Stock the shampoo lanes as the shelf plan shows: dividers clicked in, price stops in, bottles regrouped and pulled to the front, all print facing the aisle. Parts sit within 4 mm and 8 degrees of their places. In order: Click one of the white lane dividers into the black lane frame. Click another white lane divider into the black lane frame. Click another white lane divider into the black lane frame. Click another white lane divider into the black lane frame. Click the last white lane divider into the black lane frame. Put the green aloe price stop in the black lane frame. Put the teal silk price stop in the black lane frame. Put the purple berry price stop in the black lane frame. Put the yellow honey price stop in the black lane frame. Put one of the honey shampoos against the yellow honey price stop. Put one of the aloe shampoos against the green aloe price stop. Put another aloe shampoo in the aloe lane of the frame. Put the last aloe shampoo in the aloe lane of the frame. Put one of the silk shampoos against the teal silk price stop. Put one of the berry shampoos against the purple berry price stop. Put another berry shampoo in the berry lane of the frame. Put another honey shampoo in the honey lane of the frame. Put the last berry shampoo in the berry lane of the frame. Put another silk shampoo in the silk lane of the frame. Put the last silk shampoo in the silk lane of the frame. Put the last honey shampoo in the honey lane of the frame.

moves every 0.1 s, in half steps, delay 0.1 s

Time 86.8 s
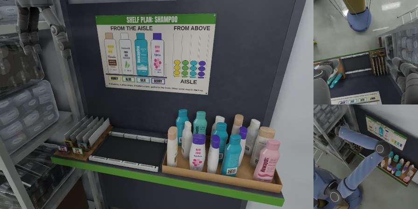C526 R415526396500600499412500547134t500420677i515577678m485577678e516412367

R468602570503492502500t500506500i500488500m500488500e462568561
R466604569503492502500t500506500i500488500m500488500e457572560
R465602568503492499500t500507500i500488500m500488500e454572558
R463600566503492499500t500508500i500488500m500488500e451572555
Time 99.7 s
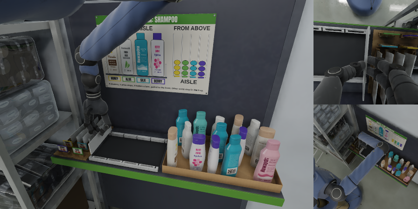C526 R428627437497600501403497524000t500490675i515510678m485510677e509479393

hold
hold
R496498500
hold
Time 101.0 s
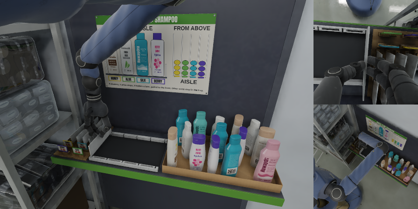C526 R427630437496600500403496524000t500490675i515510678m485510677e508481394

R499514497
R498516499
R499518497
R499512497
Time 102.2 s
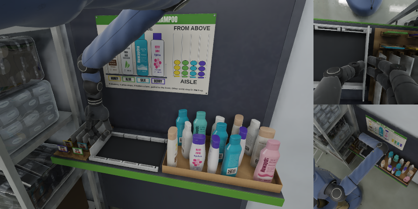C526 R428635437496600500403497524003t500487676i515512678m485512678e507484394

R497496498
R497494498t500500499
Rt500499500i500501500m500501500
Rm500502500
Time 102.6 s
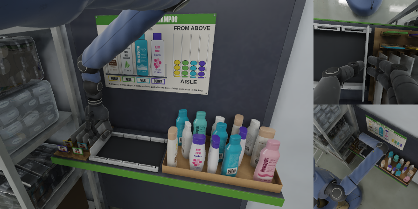C526 R428635437496600500403497524006t500485675i515514678m485514678e507484394

R498496499i500501500
R498494499t500499501i500501500
R496484500t500499501
R491466504t500499500i500501500
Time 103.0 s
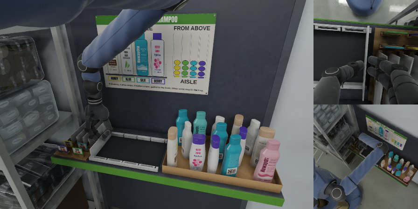C526 R428634437496600500403497524009t500484676i515515678m485515678e507484394

R476454516t500499500e482474505
R451448533499500497500e452472517
R429456550e425484526
R413474563500500496500e405500530
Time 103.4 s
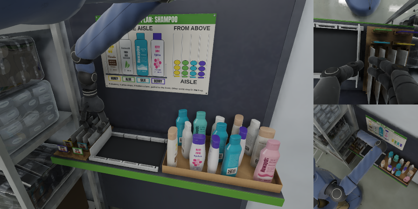C526 R420624443497600500403497523010t500483676i515516678m485515678e503479396

R407494565e396516529
R407500565e390522525
R423504555502500497500
R444508540
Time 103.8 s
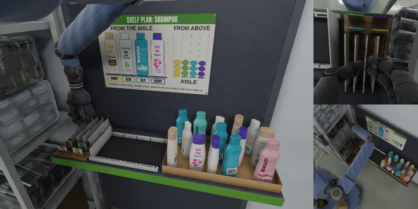C526 R401623457499600499403499524010t500483676i515516678m485515678e481480402

R467508522
R486504508
hold
hold
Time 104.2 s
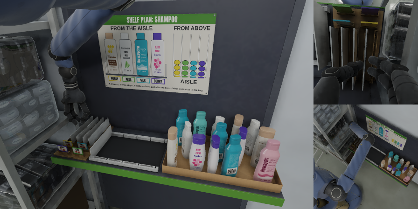C526 R395625461500600500403500523010t500483676i515516678m485516678e470483404

hold
hold
hold
R499498497
hold
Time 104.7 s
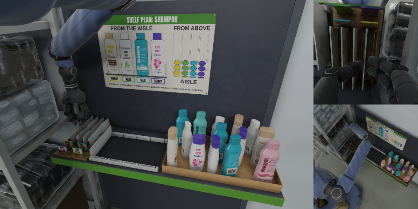C526 R395625461500600500403500523010t500483676i515516678m485516678e470483404

hold
hold
R500516496
R502534497498502499500
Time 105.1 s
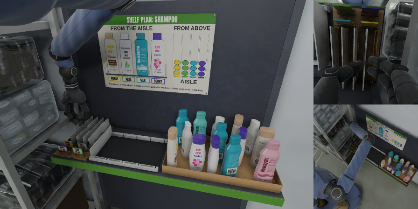C526 R396626461500600500403500523010t500483676i515516678m485516678e470483404

R502536497
R500526500
R498514496
R498502496
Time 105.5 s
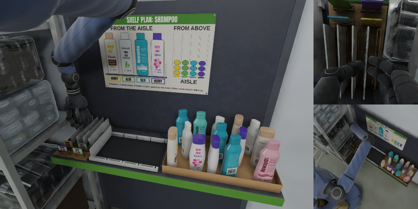C526 R396633461500600499403500524010t500483676i515516678m485516678e469489404

hold
hold
Rt500503500i500496500m500496500
Rt500504500i500495500
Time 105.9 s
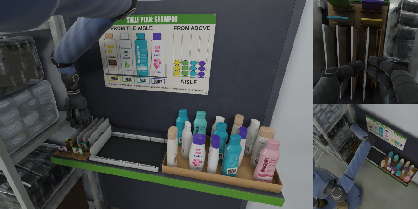C526 R396633461500600499403500524010t500483676i515516678m485515678e469489404

R498498499t500504500i500495500m500496500
Rt500504500i500495500m500495500
Rt500499500i500495500
Rt500501500i500499500m500499500
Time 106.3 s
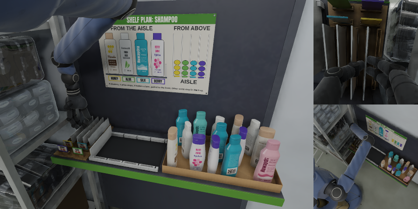C526 R396633461500600499403500524002t500487677i515511679m485511678e469489404

Rt500511495i500492496m500493496
Rt500523489i500485492m500486493
Rt500529484i500479489m500479490
Ri500479489m500480490
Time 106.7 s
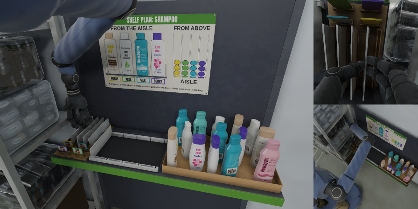C526 R396633461500600499403500524000t500489676i515509678m485510677e469489404

Ri500478489m500479490
hold
hold
R498474499e494482501
R498446499
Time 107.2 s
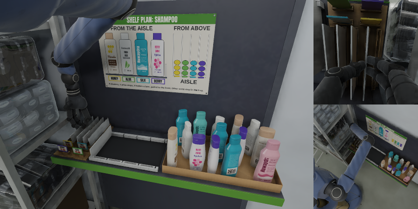C526 R396633461500600499403500524000t500489676i515509678m485509677e469489404

R499420497
R504412493
R529430480500500500500e543454492
R559458462e571460485
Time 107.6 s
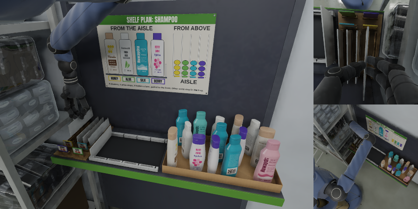C526 R397616460500600500403500524000t500489676i515509678m485509677e473478403

R588480447499500502500e599472477
R605492438499500502500e615486471
R613498434501500503500e619492464
R612498431e619488457
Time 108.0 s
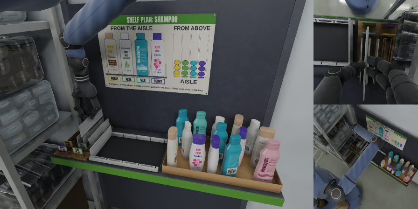C526 R418613449499600501403499524000t500489676i515509678m485509677e494471398

R608500431499500502500e615492452
R599502437499498502500e604496452
R578524452e575510464
R551548468497500501500e542532482
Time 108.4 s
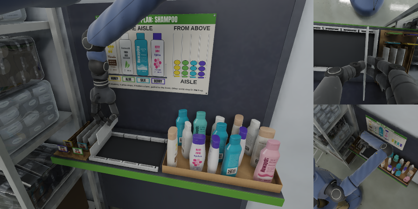C526 R441614435497600502403496523000t500489676i515509678m485509677e519468388

R521560485e513546499
R503558495e498546506
R497534501e494528506
R497510498
